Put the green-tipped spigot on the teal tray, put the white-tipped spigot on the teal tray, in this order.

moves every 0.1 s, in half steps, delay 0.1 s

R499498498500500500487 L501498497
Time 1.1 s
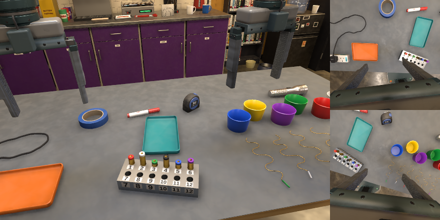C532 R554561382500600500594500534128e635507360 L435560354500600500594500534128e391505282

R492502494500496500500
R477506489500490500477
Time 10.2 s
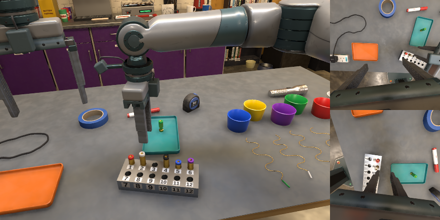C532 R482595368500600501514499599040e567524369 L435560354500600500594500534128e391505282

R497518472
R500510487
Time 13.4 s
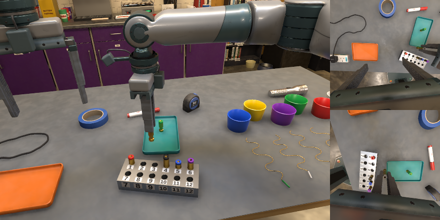C532 R486593379500600499514501599015e571523369 L435560354500600500594500534128e391504283

R524562558503500501500e504540501
R514554529e500532500
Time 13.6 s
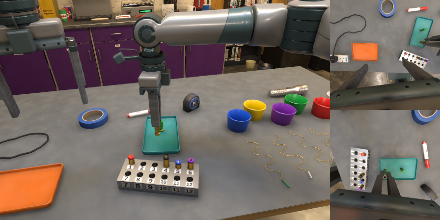C532 R490597388500600499514501599015e573525370 L435560354500600500594500534128e391505282

R506534506
hold
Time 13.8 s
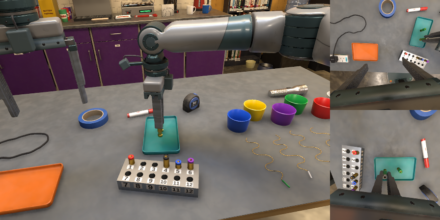C532 R491602392500600499514501599015e574528370 L435560354500600500594500534128e391504282

hold
hold
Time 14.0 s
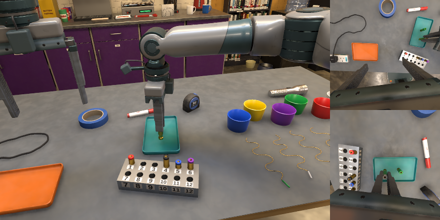C532 R491604392500600500514500599015e574529370 L435560354500600500594500534128e391505282

hold
R502508499
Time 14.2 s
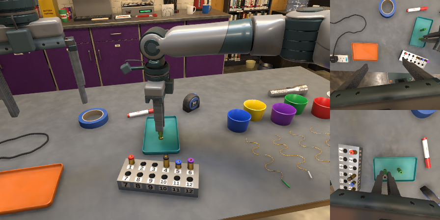C532 R491604392500600500514500599015e574529370 L435560354500600500594500534128e391505282

R502516499
R502520499
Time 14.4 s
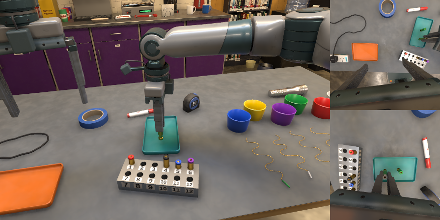C532 R491605392500600500514500599015e574529370 L435560354500600500594500534128e391505282

R501518497
R501514497
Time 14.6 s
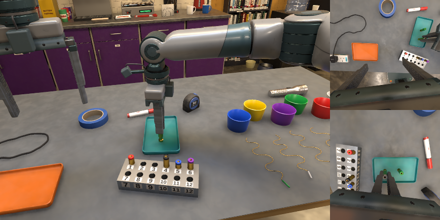C532 R491607393500600500514500599015e574531370 L435560354500600500594500534128e391505282

R501510497500500500525
hold
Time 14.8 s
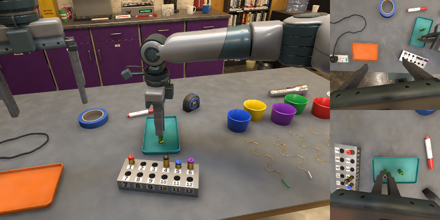C532 R491609392500600500514500599015e573532370 L435560354500600500594500534128e391505282

hold
hold
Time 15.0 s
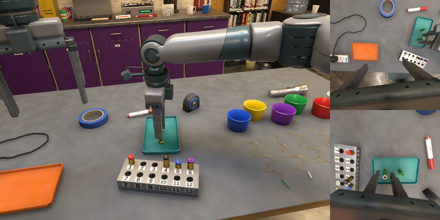C532 R491609392500600500514500599040e573532370 L435560354500600500594500534128e391505282

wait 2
R504484499
R504466499500500500540
